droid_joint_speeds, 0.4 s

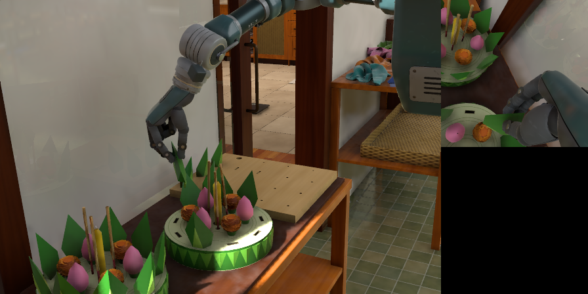R joints 96 17 -110 95 -109 54 -125, 534 92 221, -15 -10 -98, 84 52 -18, 4, tips 16 36 125, 24 55 126, 6 55 126, -9 41 61, -21 40 55. Torso joints 821. Base. Camera -67 937 601, 47 -81 -34, -87 -49 -4

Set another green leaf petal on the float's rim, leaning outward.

[-0.28, -0.24, 0.02, -0.41, 0.35, -0.32, -1.28, 1.00, 0.000, 0.000, 0.000, 0.000, 0.000, 0.000, 0.000, 0.000, 0.000, 0.000, 0.000, 0.000, 0.000, 0.000, 0.000, 0.000, 0.000, 0.000, 0.000]
